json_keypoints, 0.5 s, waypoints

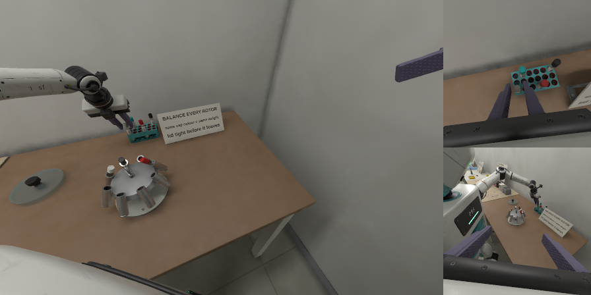R 370 -179 415, -4 87 -48, 100 0 -8, 128. L 569 572 93, 38 24 -89, 54 -84 0, 30. Base. Camera 150 21 474, 70 18 -69, 25 -97 0
{"right": {"points": [374.1, -283.7, 472.8, 295.8, -178.4, 421.1, 443.3, -178.9, 408.6]}, "left": {"points": [523.2, 543.3, 199.9, 582.7, 551.3, 93.0, 555.6, 593.6, 93.0]}, "base": [0.0, 0.0, 0.000]}

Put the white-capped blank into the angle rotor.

{"right": {"points": [374.1, -283.9, 472.7, 295.8, -178.6, 421.1, 443.2, -179.1, 408.6]}, "left": {"points": [522.9, 542.9, 200.1, 574.4, 563.6, 93.2, 563.5, 580.6, 93.2]}, "base": [0.1, 0.0, 0.000]}
